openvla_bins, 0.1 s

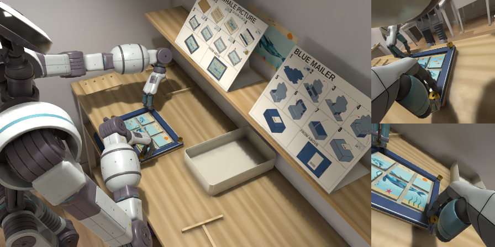R -201 140 1725, -5 73 68, 91 -25 34, 12, tips 18 43 152, 34 73 154, 8 78 154. L -178 -102 1985, -5 74 67, 30 -63 71, 14, tips 24 -42 152, 34 -78 155, 8 -74 153. Base. Camera 1342, 5 -73 -68

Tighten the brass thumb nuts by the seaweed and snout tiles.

128 128 128 128 128 128 1 122 112 134 130 134 130 128 137 132 128 128 128 128 128 128 0 129 147 135 130 114 133 128 121 131 128 128 128
